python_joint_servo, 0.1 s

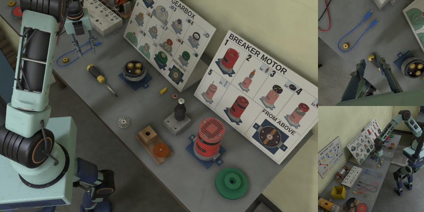R joints -60 38 28 95 -22 53 -5, 119 517 111, 1 0 -100, 98 20 1, 42. Torso joints 388. Base. Camera 346 -371 1005, 5 55 -84, 100 -9 0
arm.servo_j([-1.056, 0.661, 0.486, 1.657, -0.383, 0.920, -0.079])
arm.gripper.move(0.042)
torso.move(0.388)
base.move(0.000, 0.000, 0.000)

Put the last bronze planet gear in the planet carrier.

arm.servo_j([-1.142, 0.703, 0.503, 1.612, -0.404, 0.924, -0.059])
